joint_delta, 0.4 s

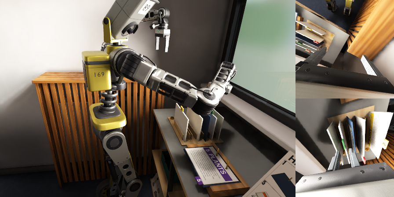R joints 61 43 -49 86 76 -97 -39, 514 -230 222, 7 24 -97, -96 28 0, 28. L joints 140 37 -108 100 -50 97 -121, 374 150 467, 0 0 -100, 0 100 0, 110. Torso joints 469. Base. Camera -180 -840 590, 39 83 -39, 91 -41 4

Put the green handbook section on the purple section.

R473502494498486529490500 B500500500
